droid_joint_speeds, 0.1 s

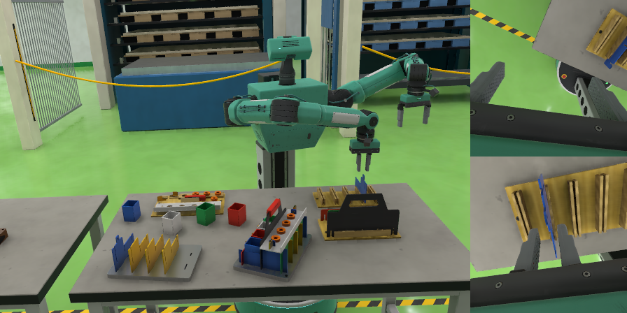R joints 103 -10 -101 93 -78 77 116, 410 197 152, 0 -1 -100, -27 -96 1, 24. L joints 14 109 2 125 115 -93 34, 377 439 311, 0 0 -100, 0 -100 0, 110. Torso joints 652. Base. Camera 1841 -678 815, -91 21 -34, 25 97 -5

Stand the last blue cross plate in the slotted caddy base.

[-0.09, -0.01, -0.07, 0.06, -0.11, -0.14, 0.08, 0.79, 0.00, 0.00, 0.00, 0.00, 0.00, 0.00, 0.00, 0.00, 0.000, 0.000, 0.000, 0.00]
